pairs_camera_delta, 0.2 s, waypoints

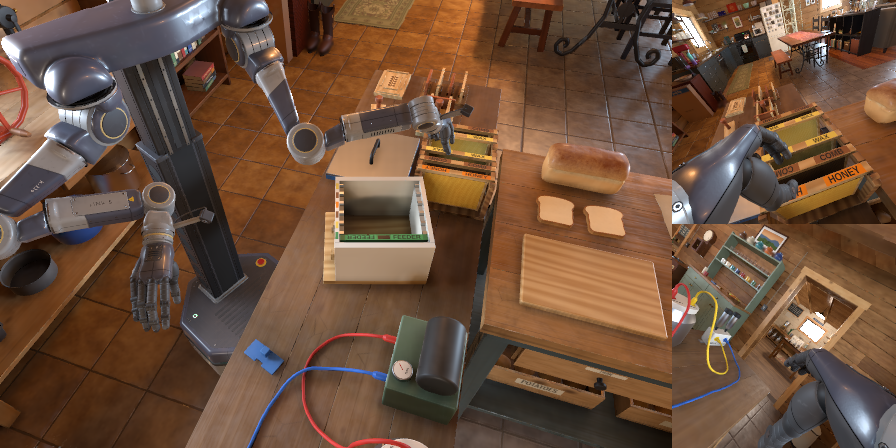R -338 176 874, 9 96 25, 11 24 -96, 96, tips 15 -12 123, 21 106 124, 4 106 125, -13 107 122, -28 104 102. L 334 -233 1274, 39 64 66, -21 76 -61, 30, tips 15 -24 124, 24 -69 125, 6 -70 125, -10 -40 66, -21 -40 59. Base. Camera 1065, -1 -65 -76

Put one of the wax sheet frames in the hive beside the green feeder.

R: position x=-1 y=+1 z=+0 rotation rx=+0.4 ry=+0.1 rz=-0.1 thumb thumb_x=+0 thumb_y=+0 thumb_z=+0 index index_x=+0 index_y=+0 index_z=+0 ring ring_x=+0 ring_y=+0 ring_z=+0 | L: position x=+29 y=-28 z=+27 rotation rx=+0.0 ry=+0.2 rz=+1.8 grip=+2 thumb thumb_x=+0 thumb_y=+2 thumb_z=+0 index index_x=+0 index_y=-1 index_z=+0 middle middle_x=+0 middle_y=-1 middle_z=+0 ring ring_x=+0 ring_y=+0 ring_z=+0 little little_x=+0 little_y=+0 little_z=+1 | base forward=+0 left=+0 turn_left=+0.0
